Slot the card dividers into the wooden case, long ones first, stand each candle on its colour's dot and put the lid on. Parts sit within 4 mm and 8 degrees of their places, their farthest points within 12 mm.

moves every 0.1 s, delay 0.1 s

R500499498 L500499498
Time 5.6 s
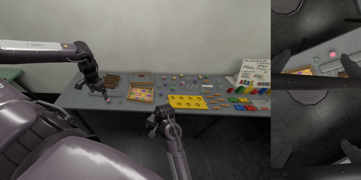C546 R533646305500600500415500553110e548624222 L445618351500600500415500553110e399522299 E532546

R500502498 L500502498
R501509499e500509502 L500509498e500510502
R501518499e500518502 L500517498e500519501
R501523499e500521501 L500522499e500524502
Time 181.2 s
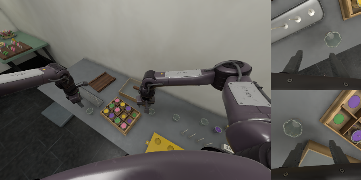C552 R521655337499599514400500494058e586559314 L407651340501600500546500411058e391544276 E491552

R552500487500506499500e541493477
R552500488500506499500e540495473
R552500487500506500500e538496468
R552500487500506500500e536495465
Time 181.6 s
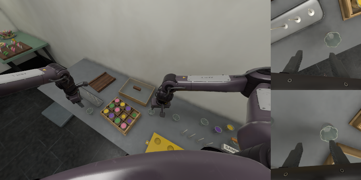C552 R547656331501599514400500505058e610556298 L407651340501600500546500411058e391544276 E491552

R551500488500506500500e533495463
R551499488500506500500e529496460
R551499487500506500500e526495458
R552500487500506500500
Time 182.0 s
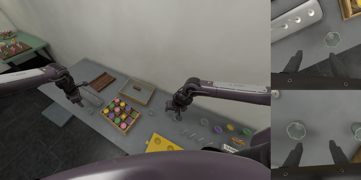C552 R566655327502599514401500513058e621554285 L406651340500600500546500411058e391544276 E491552

R551500487500506500500
R551499487500506499500
R551499487500506499500
R551499487500506500500
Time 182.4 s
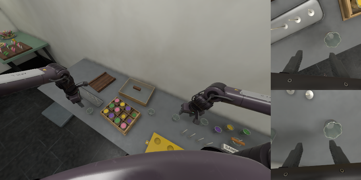C551 R589656321503599514402500522058e630552264 L406651340500600500546500411058e391544277 E491552

R551499487500506500500
R551500487500506500500
R551500487500507500500
R550499488500507499500e500499478
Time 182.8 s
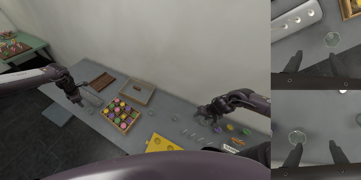C551 R613656316504599513405500531058e633550247 L406651340500600500546500411058e391544277 E491552

R550499487500506499500e500500482
R550499487500506500500e500499487
R551499487500506500500e500499491
R551499487500505500500e500500495
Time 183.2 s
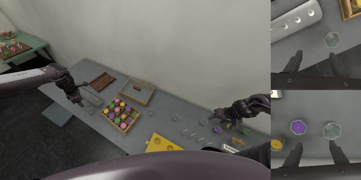C551 R636656311505599513408500540058e632549238 L406651340500600500546500411058e391544277 E491552

R550499487500505500500e500500499
R550499487500505499500e500500503
R550499487500504499500
R550499488500503500500
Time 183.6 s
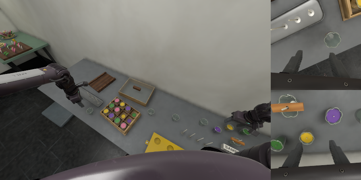C551 R659656306506599512412500547058e632549236 L406651340500600500546500411058e391544277 E491552

R549501487500502500500
R546507488500502499500
R540512490
R525514493
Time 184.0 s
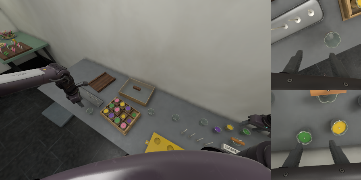C551 R680658301506599512413500550058e632549244 L406651340500600500546500411058e391544277 E491552

R511513496
R503507498
hold
hold
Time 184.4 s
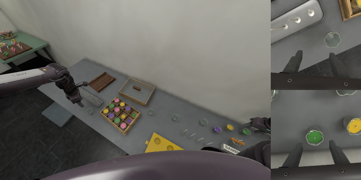C552 R685663300507599512413500550058e632551250 L406651340500600500546500411058e390544277 E491552

hold
hold
hold
R498499499
R497499499
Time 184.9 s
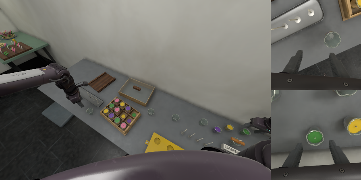C551 R686663300507599512413500550058e632551251 L406651340500600500546500411058e390544277 E491552

hold
hold
hold
R498503494
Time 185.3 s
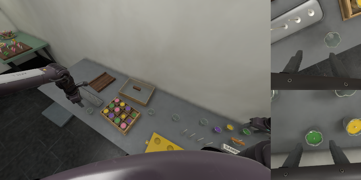C551 R685663300507599512413500550058e632551250 L406651340500600500546500411058e391544277 E491552

R496507490
R497511492
R499512496
R499507499
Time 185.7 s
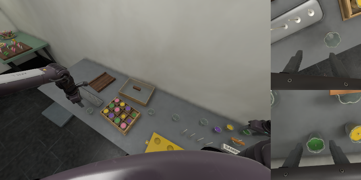C551 R684667298507599512413500550058e632551250 L406651340500600500546500411058e391544277 E491552

hold
R499499499501500500500
hold
hold
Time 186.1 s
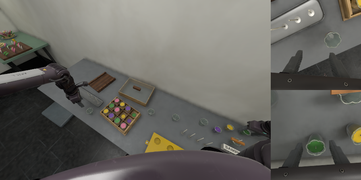C551 R684669297507599512413500550058e632552251 L406651340500600500546500411058e391544277 E491552

hold
hold
R499499499500500500477
hold
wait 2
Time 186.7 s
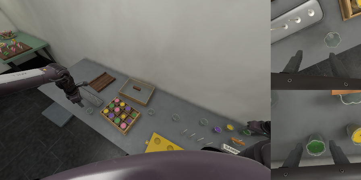C551 R684669298507599512413500550056e632552251 L406651340500600500546500411058e391544277 E491552

hold
hold
hold
hold
R499495499
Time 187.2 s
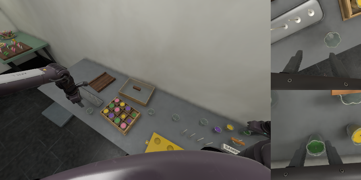C551 R684669297507599512413500550040e632552251 L406651340500600500546500411058e391544277 E491552

R499487499
R498475500
R497462499500499500500
R490455500500497500500
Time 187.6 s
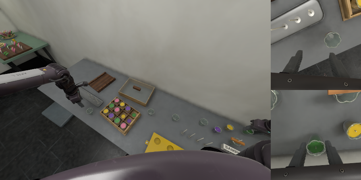C552 R684661298507599513413500550040e632550247 L406651340500600500546500411058e390544277 E491552

R480454502500496500500
R469461505500493500500
R458474507500490500500
R451487508500488501500
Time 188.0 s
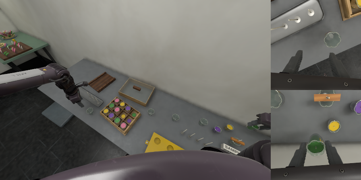C551 R674643300506599513409500542040e632545235 L406651340500600500546500411058e390544277 E491552

R448495509500486501500
R449499508500485501500
R452500508500483500500e500502497
R455499507500482500500
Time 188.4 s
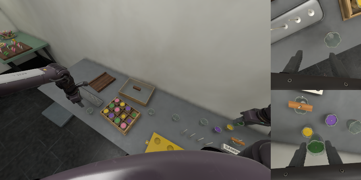C551 R652642303503599514402500521040e630543228 L406651340500600500546500411058e391545277 E491552

R456499507500483500500
R456500506500483500500
R457499507500482501500
R458499507500482501500e502504510
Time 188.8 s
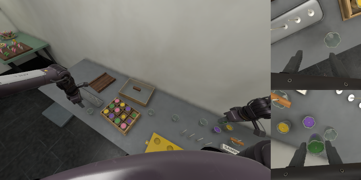C551 R632643307499599514400500493040e631544228 L406652340500600500546500411058e391545277 E491552

R457499507500483500500
R457498506500483500500
R457498506500483500500
R457499506500482500500
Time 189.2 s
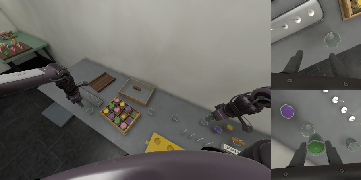C551 R613641310495599513406500467040e632544233 L406651340500600500546500411058e391544277 E491552

R458499506500482501500
R458499506500483501500
R457499506500483500500
R457499506501483500500
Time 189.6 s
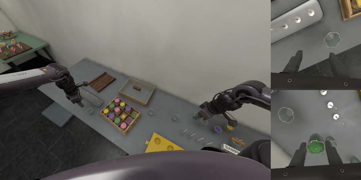C551 R594641313492599511418499443040e633546242 L406651340500600500546500411058e391544277 E491552

R457499506501482500500
R458499506500482500500
R458499506500483500500
R458499506500483500500
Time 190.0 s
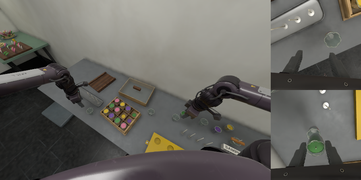C551 R576641316489599509437500422040e632550257 L406651340500600500546500411058e391544277 E491552

R458499506500483500500
R458499506500483501500e484507543
R458499506500482501500e480507543
R458498506501482500500e477509542
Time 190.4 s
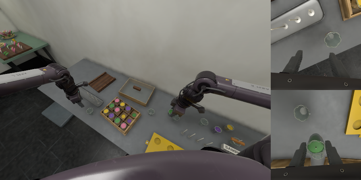C552 R554641320486599505464500407040e625555279 L406651340500600500546500411058e391544277 E491552

R458499505500483500500e473508542
R457499506500483500500
R454499507500483500500
R450499507501484501500e459500541
